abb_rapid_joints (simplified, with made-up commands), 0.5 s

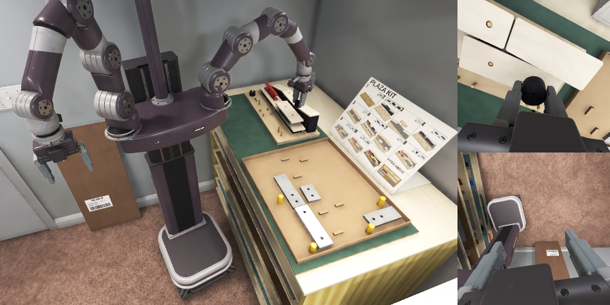R joints 44 -3 9 128 0 47 -44, 248 -369 351, 0 0 -100, 0 -100 0, 94. L joints 91 41 21 79 0 39 2, 55 647 173, 0 0 -100, 100 5 0, 37. Torso joints 944. Base. Camera 969 -222 919, -67 34 -66, 47 88 -2
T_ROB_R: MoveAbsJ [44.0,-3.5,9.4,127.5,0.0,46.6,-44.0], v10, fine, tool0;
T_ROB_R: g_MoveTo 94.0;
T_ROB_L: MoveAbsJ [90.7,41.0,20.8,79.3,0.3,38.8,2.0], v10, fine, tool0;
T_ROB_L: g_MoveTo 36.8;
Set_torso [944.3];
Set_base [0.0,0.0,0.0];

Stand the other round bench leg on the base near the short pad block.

T_ROB_L: MoveAbsJ [106.8,42.7,22.6,79.2,-0.3,35.5,-13.6], v300, fine, tool0;
T_ROB_L: g_MoveTo 0.0;
